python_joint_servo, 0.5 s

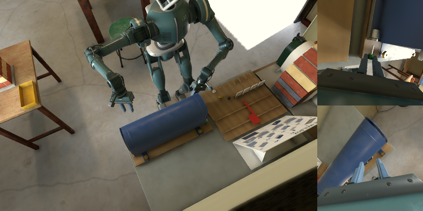R joints 121 78 -109 93 -87 86 48, 473 -473 1067, 29 0 -96, -53 -83 -16, 36. L joints 38 26 -63 102 51 -60 62, 432 -25 798, 21 -56 -81, -4 -83 56, 14. Torso joints 390. Base. Camera 1036 -450 2023, -47 13 -87, 41 91 -9
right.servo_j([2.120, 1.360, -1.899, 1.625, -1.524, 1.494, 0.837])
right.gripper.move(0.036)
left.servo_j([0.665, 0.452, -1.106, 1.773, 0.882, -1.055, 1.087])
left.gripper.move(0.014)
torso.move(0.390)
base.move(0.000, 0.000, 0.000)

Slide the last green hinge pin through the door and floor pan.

left.servo_j([0.658, 0.442, -1.095, 1.760, 0.876, -1.053, 1.117])
left.gripper.move(0.009)
